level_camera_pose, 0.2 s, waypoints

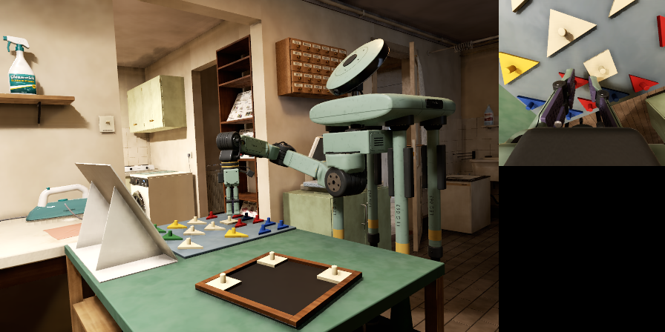R -72 227 1196, 0 100 -1, -13 1 99, 24. Base. Camera 294, 0 6 100, 100 5 0
R482557549500600499487501599024 B500500500

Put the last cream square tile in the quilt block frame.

R478558557500600500487500599024
